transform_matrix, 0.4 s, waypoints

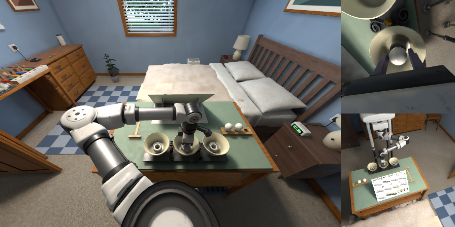R 565 -82 126, 0 0 -100, -99 13 0, 54. Base. Head 0 45. Camera 251 0 659, 71 0 -71, 0 -100 0
matrix: -0.133 -0.991 0.003 0.565 -0.991 0.133 -0.001 -0.082 0.000 -0.003 -1.000 0.126; gripper: 0.054
base: 0.000 0.000 0.000
head: -0.001 0.784

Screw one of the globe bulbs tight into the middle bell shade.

matrix: 0.705 -0.709 0.001 0.565 -0.709 -0.705 0.001 -0.082 0.000 -0.002 -1.000 0.126
